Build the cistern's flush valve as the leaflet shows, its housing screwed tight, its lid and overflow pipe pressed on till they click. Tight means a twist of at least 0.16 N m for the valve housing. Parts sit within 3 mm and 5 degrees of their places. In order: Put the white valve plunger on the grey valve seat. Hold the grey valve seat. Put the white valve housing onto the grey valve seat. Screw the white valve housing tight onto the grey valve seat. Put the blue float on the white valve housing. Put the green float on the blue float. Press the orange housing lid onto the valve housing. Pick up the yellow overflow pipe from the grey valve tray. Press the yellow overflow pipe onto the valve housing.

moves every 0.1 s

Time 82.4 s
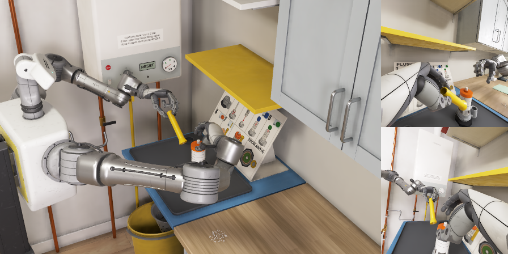C531 R506747642448568551510445583046t514520633i526582635m507582635r489544572e506703517 L478748695544561434412543481016t516467634i526435635m507435635r489454561e348718741

R495497508511506514500 L497491501485501489500t501485495
R495497508511507514500 L497491501484501489500t501485495
R494498509511507514500 L497491500484502489500t501485495
R494498509512506514500 L497492500484501489500t501485496
R493498509512506514500 L497492500485501489500t501485496
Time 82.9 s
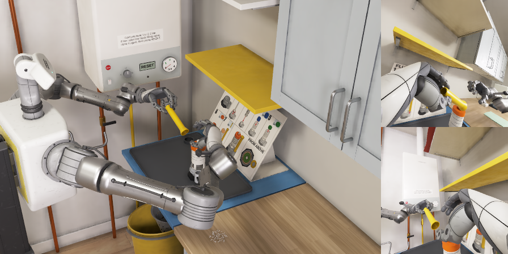C531 R503745648440542568534436569046t514520633i526582635m507582635r489544572e505721514 L476742695552531420421553469016t516467634i526435635m507435635r489454561e344739737

R494498509511507514500 L497491499485502489500t501485496
R493497509511507514500 L498491499485502489500t501484495
R493497509511506514500e489549506 L498493500487501491500t501484495
R493498510511506514500e486551508 L498495499490500493500t501484495
R493498510511506514500 L498496499493500495500t501487496i499506498m500506497
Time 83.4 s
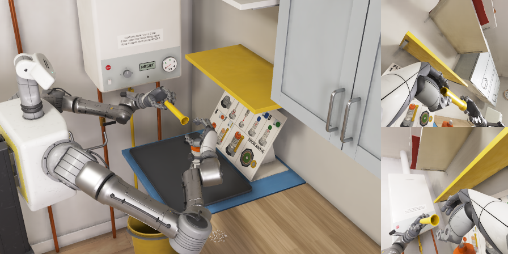C531 R500742654442511580558437551046t514520633i526582635m507582635r489544572e500746515 L476737695553504415429557459016t516467634i526435635m507435635r489454561e345754732

R493498509510506513500 L499497499495501497500t501489497i499505498m500505498
R494497508509506512500 Lt501490497
R495498506507504509500 L499499499499500499500t501490497
R496499504505503506500 Lt501490497i499505499
R498499502503502504500
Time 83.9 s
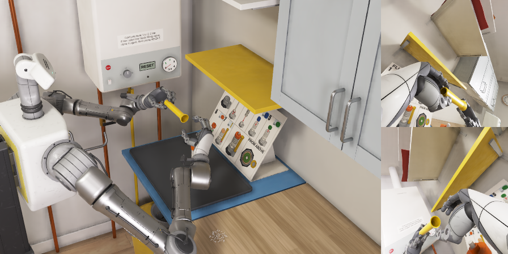C531 R499741658448491585572442538046t514520633i526582635m507582635r489544572e489770521 L476736695552500415430558457016t516467634i526435635m507434635r489454561e346757731

hold
R499499499501501501500
hold
R498498500
hold
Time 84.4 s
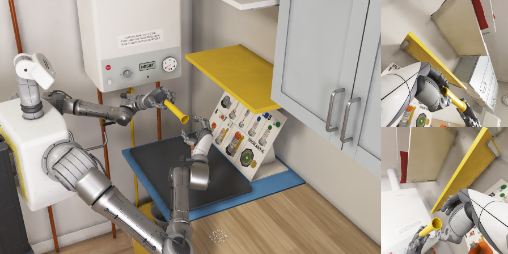C531 R499741658449489585573443537046t514520633i526582635m507582635r489544572e486774522 L476736695552500415430558457016t516467634i526435635m507434635r489454561e346757730

hold
R497497505498499499500
R495494511497498498500
R492494515498498498500
R489497517
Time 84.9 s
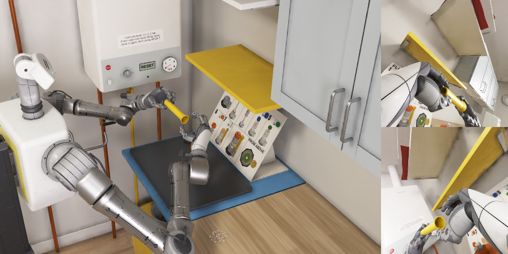C531 R496739663446493584571443541046t514520633i526582635m507582635r489544572e487774526 L476737695552500415430558457016t516467634i526435635m507434635r489454561e346757731

R488497517
R488497515t500501500i500499500m500499500
R492498510t501504500i500496500m500495500
R496499505t501507500i500492500m500492500
Rt502510500i500490500m500490500
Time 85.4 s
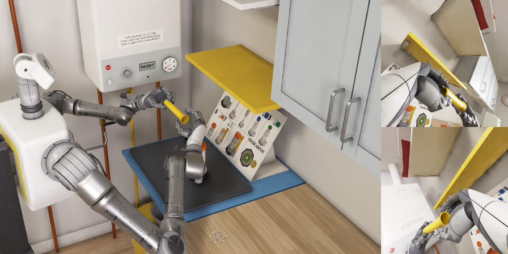C531 R492739670446493584571442541036t514525634i526577635m507576635r489544572e481784536 L476736695552500415430558457016t516467634i526435635m507434635r489454561e346757731

Rt501509500i500489500m500489500
Rt501508501i500489500m500489500
Rt501508501i500491500m500495500
Rt499497500i500496500m499500500 Lt501492498i499504499m500504499
Rt500506498i499499499m499497499r500500499 L499499499t500497500i500501500m500501500
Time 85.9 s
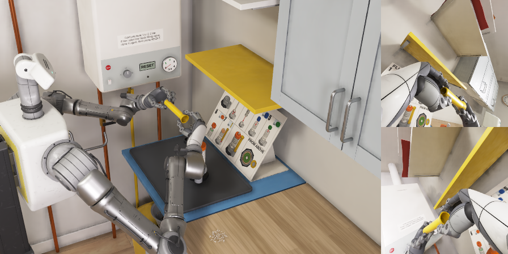C531 R492739669446493584571443541021t515530635i526566636m507567635r489544572e481784536 L476736695552500415430558457017t516467634i526434635m507434635r489454561e346757731

Rt501514495i498495498m499493497r500500497 L499499500t500501500i500499500m500499500
Rt502516495 L498499500
Rt501513496r500500497 L498499500t500501500i500499500
Rt501514496i499492498m500492497r500500497 L498499501i500499500m500499500
Rt501514496r500500497 L497499503t500502500i500497500m500497500
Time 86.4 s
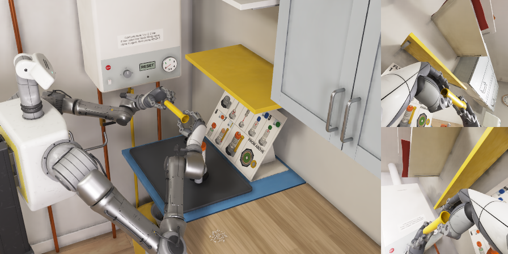C531 R492739669446493584571442540017t516533633i525567635m506566635r489544567e480784536 L475737696552500415430558457021t515470634i526433635m507432635r489454561e345756731

Rt501514496r500500497 L490499514t499507500i500491500m500492500r500501503
R496498498499500500500t501515496r500501497 L482500525t498510500i500489500m500489500r500502506
R489498492493502499500t501515496i499492497r500501497 L477508523t498510500i500488500m500489500r500503507
R486500482487505498500t501516495r500501497e446543518 L476517514t499506500i500493500r500502507
R486502476484507497500t501517495i499491497m500492497r500501497e453533513 L480516506t500502500
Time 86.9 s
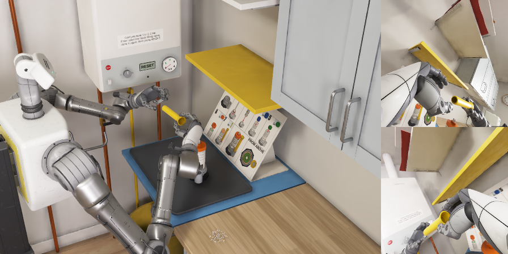C531 R489740666449503586572446544017t516533634i526566635m506565635r489545563e467795540 L466741706552500415430558457045t513480634i526419635m507419635r489457568e337751733

R486502477483507497500t501519494i498491497m500491496 L487510502r500500503
R487503478483507498500t501520494r500501499 L495505500
R487502479483506498500t501520494i498490497m500490496r500501499 L499502499
R486501479483506498500t501520494
R485501480484506498500t501520494m499490496
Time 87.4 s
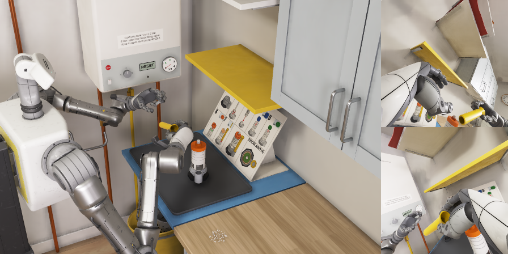C531 R482743653463535586577459550016t516533634i526566635m507565635r489546560e458801541 L463744707552500415430558457046t513481634i526419635m507419635r489457571e334751732

R488501485488504498500t501520494e519488487 L499499499
R493500491491502498500t501520494e530480477
R495498496493501498500t501520494e546465468
R494497498494501499500t501520494e568435452
R495500493494502499500t501520493e577404440
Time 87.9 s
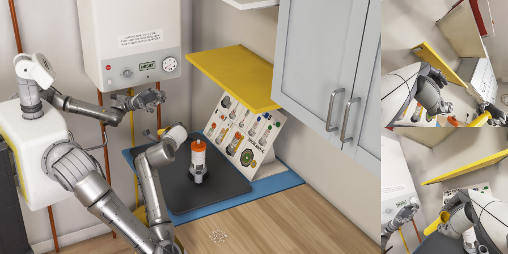C531 R478743650469549581578465551016t516533634i526566635m506565635r489546560e478784527 L463744707552500415430558457046t513481634i526419635m507419635r489457571e334751732

R495503491493501499500t501520493e566394452
R495503493493500500500t501520493e549400473
R498502494493501500500t501519493e537404486
R496502497493500499500t501519494e530402501
R498501496493501499500t501519494e522400509
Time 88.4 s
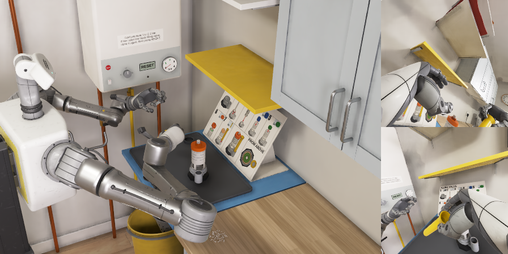C531 R477745647473558576579469552016t516533634i526566635m506565635r489546560e503732514 L463744707552500415430558457046t513481634i526419635m507419635r489457571e334751732

R502500493493503500500t501519494e513402512 Le502503499
R503500492492503500500t501519494e505410517
R503500494491502500500t501519494e498419523
R502499496490502499500t500519493e494424528
R504501497488503499500t500519493e490428532
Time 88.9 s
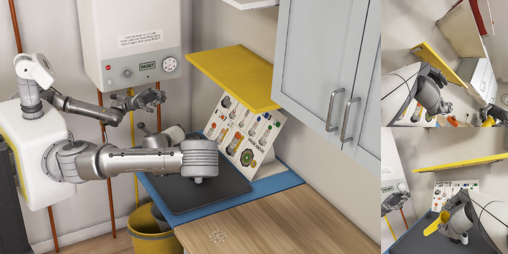C531 R479746644478569569583476551016t516533633i526566635m506565635r489546560e506687524 L463744707552500415430558457046t513481634i526419635m507419635r489457571e334752732

R507502498485505498500t500519494e485429536
R511502499483506497500t500519494e481436537
R515502501481507497500t500519494e483452532
R518503503481507497500t500519494e486464530
R520504505481506497500t500519494e487470532
